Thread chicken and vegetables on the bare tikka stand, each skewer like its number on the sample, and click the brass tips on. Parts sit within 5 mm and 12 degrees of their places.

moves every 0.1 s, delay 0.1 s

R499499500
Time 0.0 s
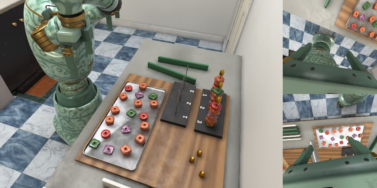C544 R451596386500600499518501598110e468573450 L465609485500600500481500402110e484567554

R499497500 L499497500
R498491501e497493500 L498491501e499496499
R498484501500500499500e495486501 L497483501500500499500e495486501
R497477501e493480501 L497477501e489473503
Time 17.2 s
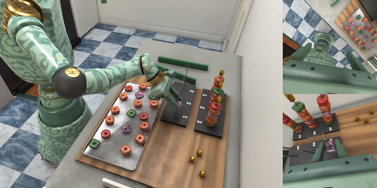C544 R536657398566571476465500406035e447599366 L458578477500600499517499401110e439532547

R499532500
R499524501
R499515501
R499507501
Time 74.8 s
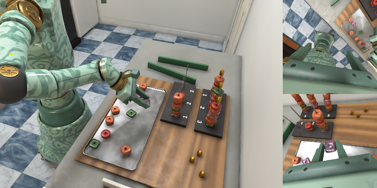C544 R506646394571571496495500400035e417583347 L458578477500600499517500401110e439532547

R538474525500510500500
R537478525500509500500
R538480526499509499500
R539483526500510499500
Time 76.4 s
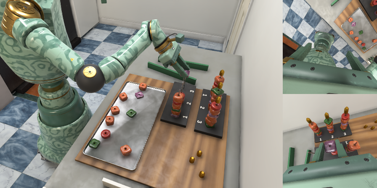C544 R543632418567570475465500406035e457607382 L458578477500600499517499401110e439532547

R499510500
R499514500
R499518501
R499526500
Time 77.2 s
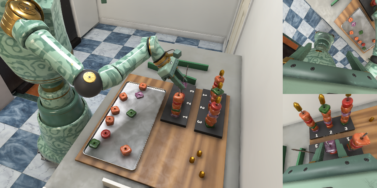C544 R543649418567570475465500406035e454613382 L458578477500600499517499401110e439532547

R499524500
R499519500
R499514500
R499507500
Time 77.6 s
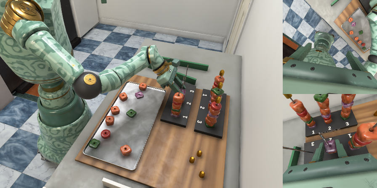C544 R543658418567570475466500406035e453616383 L458578477500600499517499401110e439532547

hold
hold
hold
R500499499500500500511
hold
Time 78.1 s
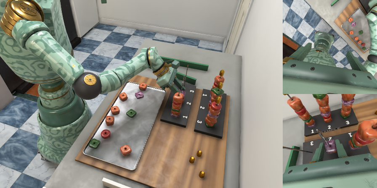C544 R543659418567570475466500406035e453617383 L458578477500600499517499401110e439532547

hold
R499499501
R493497501500501500500
R481493502
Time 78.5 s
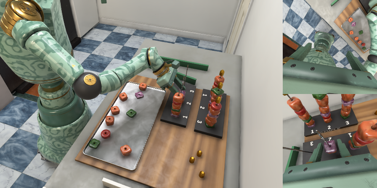C544 R543659418567570475465500406046e453616383 L458578477500600499517499401110e439532547

R470491497500504500500
R462492488500507500500
R459495477500510501500
R459498467500512501500
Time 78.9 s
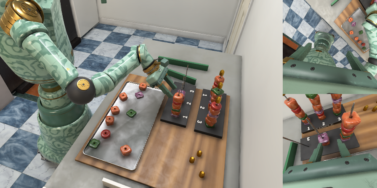C544 R530656416565570471459500409046e448617378 L458578477499600499517499401110e439532547

R461502461500513500500
R464503458500513500500
R467505456500512501500
R468506454500512501500
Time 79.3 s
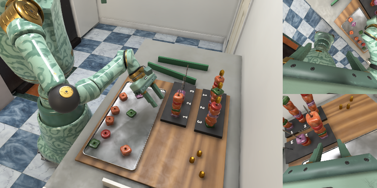C544 R514657400559570461444501417046e438614367 L458578477499600499517499401110e439532547

R469506453500513501500
R471506454500513500500
R472507454499512500500
R472507453499512501500
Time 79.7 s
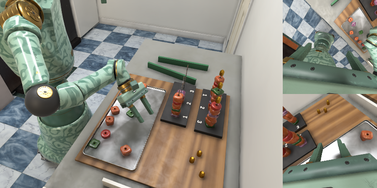C544 R502659381551571451430501428046e428606356 L458578477499600499517499401110e439532547

R472507454500512501500
R473507455500512501500
R474505458500511501500
R476503464500509500500
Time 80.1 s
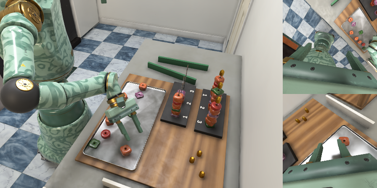C544 R490662362542571443420500441046e420594349 L458578477500600499517499401110e439532547

R482502475500507500500
R491501489
hold
hold
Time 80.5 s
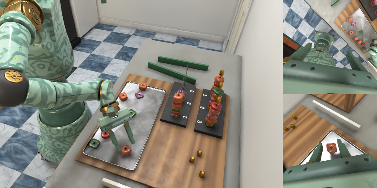C544 R484663353537571440415500447046e417586347 L458578477500600499517499401110e439532547

hold
R501510500
R502520499
R501523500
R500517500
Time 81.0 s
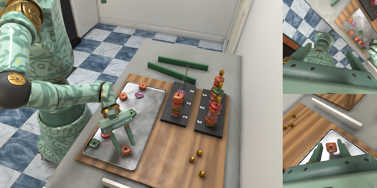C544 R485667353537571440415500447046e417590348 L458578477500600499517499401110e439532547

R499510501
hold
R500500500
R500499500500500500486
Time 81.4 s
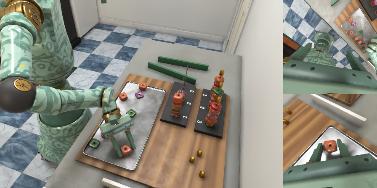C544 R485672353537571440415500447046e418593348 L458578477500600499517499401110e439532547

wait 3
R500499500500500500497
hold
hold
R503488504500499500500
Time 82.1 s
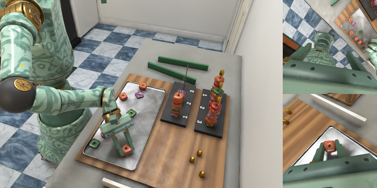C544 R485672353537571440415500447033e418593348 L458578477500600499517499401110e439532547

R507476509500498500496
R514468516500495500508
R520466522499492500500
R525465528499490500500
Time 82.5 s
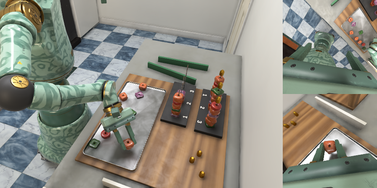C544 R488664357539571442417500444032e418591348 L458578477500600499517500401110e439532547

R527466531500490499500
R529467532500490499500
R530468533500489499500e517512509
R530470535500489500500
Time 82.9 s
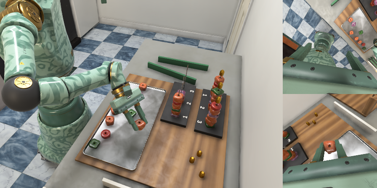C544 R499650369547571447425500433033e422594350 L458578477500600499517500401110e439532547

R531472535500489500500
R531475536500489499500
R532477537500489499500
R533480538500489499500
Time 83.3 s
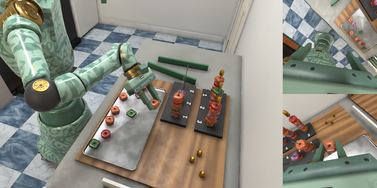C544 R512639383555571455437500422033e432601356 L458578477500600499517500401110e439532547

R533482538500490499500
R534485540500490499500
R534489540500489500500
R533493539500489500500
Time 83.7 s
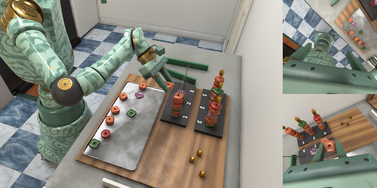C544 R527632399561571464449500414033e445607367 L458578477500600499517500401110e439532547

R532496538501490499500
R528499533501491499500
R522501526500493499500
R512502515500496499500
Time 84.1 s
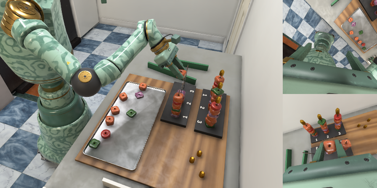C544 R540630414565571473462500408033e455608380 L458578477500600499517500401110e439532547

hold
R500500500
hold
R500500500
